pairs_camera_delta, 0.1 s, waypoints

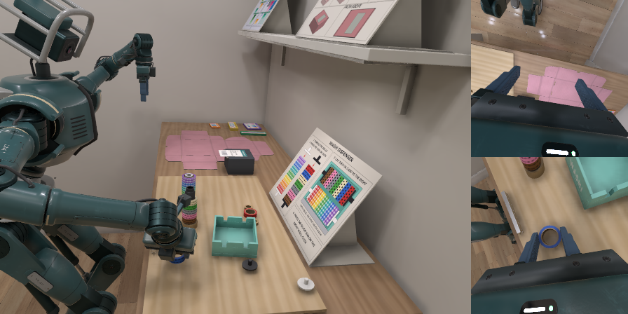R -147 238 856, 0 55 84, 99 11 -7, 42. L -371 -252 1399, -7 93 36, -16 -36 92, 110. Base. Camera 581, 7 -93 -36

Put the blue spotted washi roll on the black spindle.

R: position x=+5 y=-52 z=+23 rotation rx=-0.4 ry=+0.0 rz=+0.1 grip=-9 | L: position x=+0 y=+0 z=+0 rotation rx=-0.2 ry=+0.0 rz=+0.1 | base forward=-1 left=+0 turn_left=+0.0
